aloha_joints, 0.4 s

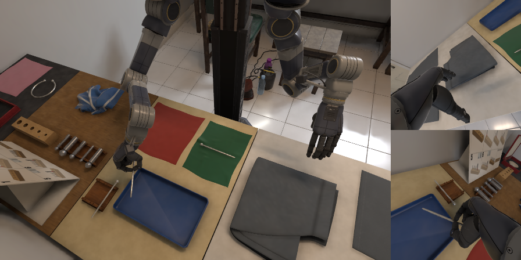R joints 21 48 -56 79 8 -99 106, 591 -173 62, 21 24 -95, 35 -93 -16, 0, tips 18 36 106, 19 52 108, 6 44 65, -10 42 58, -22 41 53. L joints 96 24 -49 124 45 -103 -20, 339 389 128, 0 0 -100, -100 0 0, 96, tips 15 12 123, 21 -106 124, 4 -106 125, -13 -107 122, -28 -104 102. Torso joints 562. Base. Camera 846 222 800, -53 -26 -81, -33 94 -9
[1.681, 0.422, -0.857, 2.167, 0.781, -1.803, -0.346, 1.00, 0.015, 0.012, 0.123, 0.021, -0.106, 0.124, 0.004, -0.106, 0.125, -0.013, -0.107, 0.122, -0.028, -0.104, 0.102, 0.368, 0.829, -0.970, 1.387, 0.135, -1.734, 1.844, 0.00, 0.018, 0.036, 0.106, 0.019, 0.052, 0.108, 0.006, 0.044, 0.065, -0.010, 0.042, 0.058, -0.022, 0.041, 0.053, 0.562, 0.000, 0.000, 0.000]

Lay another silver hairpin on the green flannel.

[1.682, 0.419, -0.859, 2.167, 0.778, -1.801, -0.349, 1.00, 0.015, 0.012, 0.123, 0.021, -0.106, 0.124, 0.004, -0.106, 0.125, -0.013, -0.107, 0.122, -0.028, -0.104, 0.102, 0.409, 0.737, -1.096, 1.593, 0.163, -1.711, 1.734, 0.00, 0.018, 0.039, 0.104, 0.019, 0.049, 0.106, 0.006, 0.045, 0.066, -0.010, 0.042, 0.059, -0.021, 0.041, 0.053, 0.563, 0.000, 0.000, 0.000]
